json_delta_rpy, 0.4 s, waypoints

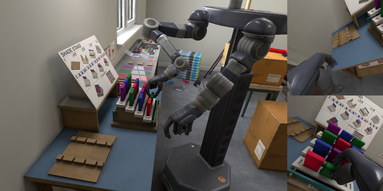R 441 -40 147, 20 7 -98, 84 -53 13, 12, tips 15 33 124, 23 59 125, 6 59 125, -10 43 56, -22 42 51. L 503 329 182, 0 0 -100, -98 21 0, 58, tips 15 -10 124, 24 -84 126, 7 -83 126, -10 -40 66, -21 -39 60. Base. Camera 860 795 644, -35 -81 -47, -92 38 5

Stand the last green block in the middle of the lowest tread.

{"right": {"position": {"x": 0.1, "y": 0.7, "z": -0.2}, "grip": 0.00, "thumb": {"thumb_x": 2.0, "thumb_y": 17.2, "thumb_z": -5.9}, "index": {"index_x": -0.6, "index_y": -7.8, "index_z": -2.9}, "middle": {"middle_x": -0.4, "middle_y": -8.9, "middle_z": -3.9}, "ring": {"ring_x": -0.5, "ring_y": -0.5, "ring_z": 0.5}, "little": {"little_x": 0.4, "little_y": 0.0, "little_z": 0.0}}, "left": {"position": {"x": 0.1, "y": -0.2, "z": 0.1}, "grip": 0.61, "thumb": {"thumb_x": -0.1, "thumb_y": -0.3, "thumb_z": 0.0}, "index": {"index_x": 0.0, "index_y": -0.2, "index_z": 0.0}, "middle": {"middle_x": 0.0, "middle_y": 0.3, "middle_z": 0.0}, "ring": {"ring_x": 0.0, "ring_y": -0.1, "ring_z": 0.2}, "little": {"little_x": 0.6, "little_y": 0.4, "little_z": 0.2}}, "base": {"forward": 0.0, "left": 0.2, "turn_left": 0.0}}
